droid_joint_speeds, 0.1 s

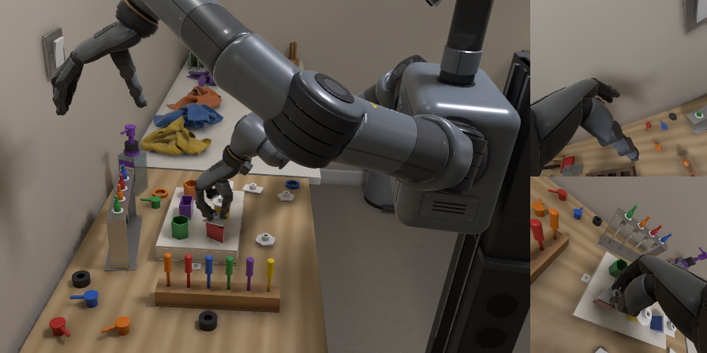R joints 36 37 -54 120 25 -94 70, 502 -48 114, -15 -1 -99, 99 -1 -15, 10, tips 17 32 123, 25 61 124, 6 57 125, -14 43 56. L joints 100 67 -66 78 -104 90 -129, 639 200 462, 0 0 -100, -94 -34 0, 96, tips 17 13 122, 29 -106 123, 6 -107 125, -18 -107 121. Torso joints 653. Base. Camera 278 961 764, 10 -88 -47, -99 -14 6

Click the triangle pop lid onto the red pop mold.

[-0.13, 0.10, -0.23, 0.16, -0.56, 0.17, 0.16, 1.00, 0.000, 0.000, 0.000, 0.000, 0.000, 0.000, 0.000, 0.000, 0.000, 0.000, 0.000, 0.000, 0.00, 0.00, 0.00, 0.00, 0.00, 0.00, 0.00, 0.00, 0.000, 0.000, 0.000, 0.000, 0.000, 0.000, 0.000, 0.000, 0.000, 0.000, 0.000, 0.000, 0.000, 0.000, 0.000, 0.00]
